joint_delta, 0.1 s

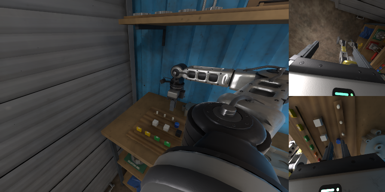R joints 87 119 -92 108 -89 85 -10, 203 -563 140, 0 1 -100, 0 -100 -1, 24. L joints -9 127 29 113 130 -90 35, 340 301 355, 0 0 -100, 0 -100 0, 110. Torso joints 465. Base. Head -58 32. Camera 87 -76 510, 45 -72 -53, -85 -53 0

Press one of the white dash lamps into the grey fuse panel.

R487494438449488426458500 L499499499501499501500500 E501500
